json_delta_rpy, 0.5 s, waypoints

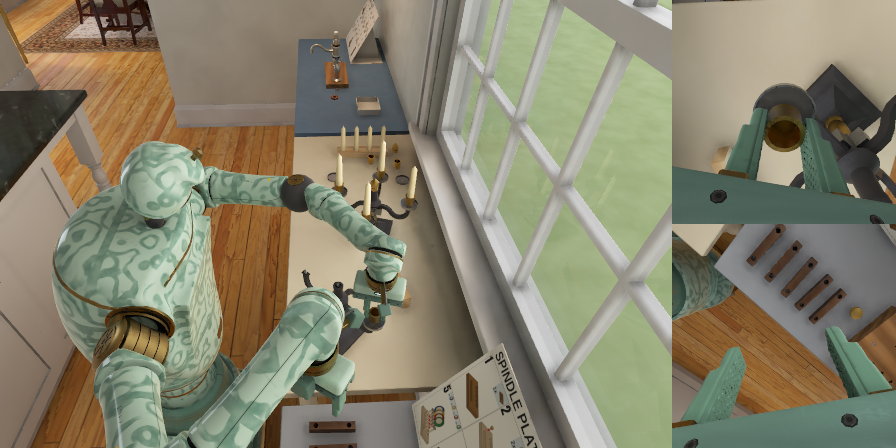R 415 -342 338, 0 0 -100, 83 -56 0, 69. L 555 -70 176, -3 2 -100, -96 27 3, 29. Base. Camera 426 -672 1023, 4 74 -68, 100 -5 0

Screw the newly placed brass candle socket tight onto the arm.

{"right": {"position": {"x": -0.1, "y": 0.0, "z": 0.0}}, "left": {"position": {"x": -0.1, "y": 0.4, "z": 0.7}, "rotation": {"roll": -1.6, "pitch": 0.0, "yaw": -62.0}, "grip": 0.00}, "base": {"forward": 0.0, "left": -0.1, "turn_left": 0.0}}
